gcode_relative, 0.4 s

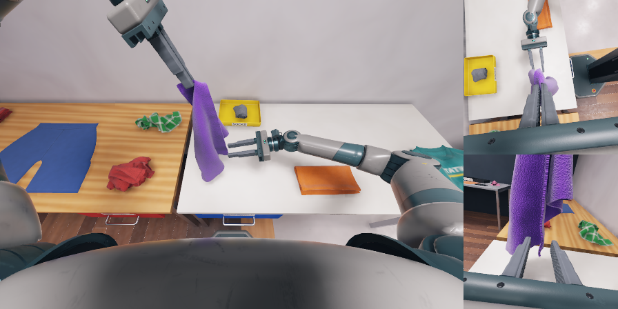R 510 5 997, -1 97 -26, 100 1 0, 40. L 492 111 1337, 0 -37 -93, -100 -1 0, 4. Base. Head 0 57. Camera 126 0 1567, 54 0 -84, 0 -100 0

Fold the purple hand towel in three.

T1 G91 G1 X-0.2 Y20.2 Z-6.3
T2 G91 G1 X0.0 Y0.3 Z0.0 A0.0 B0.0 C0.0 S0.0
